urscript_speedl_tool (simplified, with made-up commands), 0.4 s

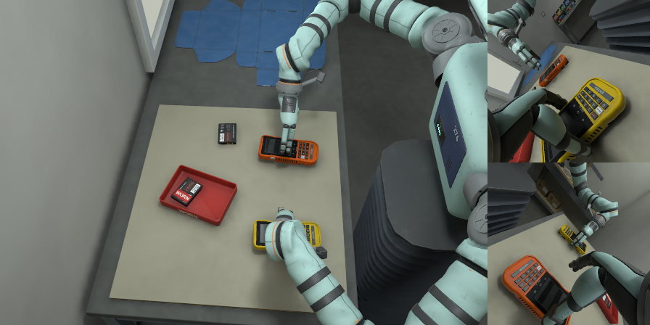R 92 883 718, -4 100 1, -15 0 -99, 81, tips 13 -11 103, 17 88 104, 4 90 105. L 71 947 459, -4 100 0, -4 0 -100, 68, tips 13 1 105, 17 -80 106, 3 -80 105. Base. Camera 981, -2 81 58, 100 3 0

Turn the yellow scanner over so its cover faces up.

right: speedl(in_tool([-0.022, 0.011, -0.131, -0.08, 0.42, 0.21]), a=5)
right: rq_move(0)
right: set_thumb([0.000, 0.000, 0.000])
right: set_index([0.000, 0.000, 0.000])
right: set_middle([0.000, 0.000, 0.000])
left: speedl(in_tool([-0.010, -0.019, -0.154, 0.17, -0.16, 0.08]), a=5)
left: rq_move(87)
left: set_thumb([0.000, 0.000, 0.000])
left: set_index([0.000, 0.000, 0.000])
left: set_middle([0.000, 0.000, 0.000])
set_base([0.000, 0.000, 0.000])
